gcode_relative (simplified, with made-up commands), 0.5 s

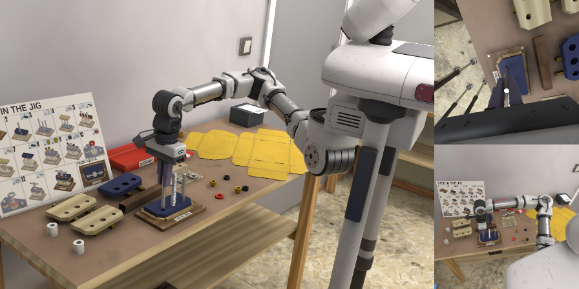R 635 171 942, 0 0 -100, 98 -17 0, 10. Base. Camera -57 1175 1547, 44 -82 -37, -86 -50 9

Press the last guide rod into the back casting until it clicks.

G91 G1 X0.1 Y-0.2 Z-8.8 A0.0 B0.0 C0.0 S0.1
